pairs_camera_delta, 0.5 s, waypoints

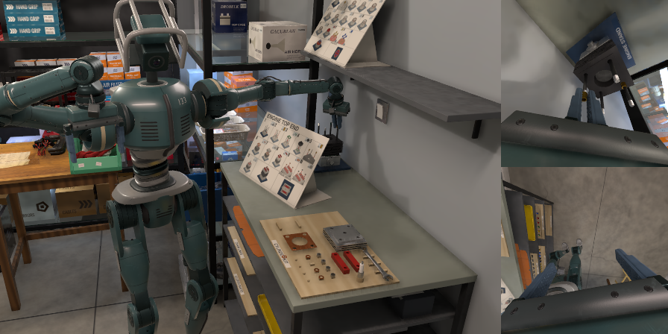R -387 -37 1146, -1 92 40, -82 22 -53, 110. L 396 -189 2057, 17 76 62, -83 -22 51, 11. Base. Camera 842, 1 -92 -40

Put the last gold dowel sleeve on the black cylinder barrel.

R: position x=+0 y=+0 z=+0 | L: position x=+0 y=+10 z=+4 grip=-2
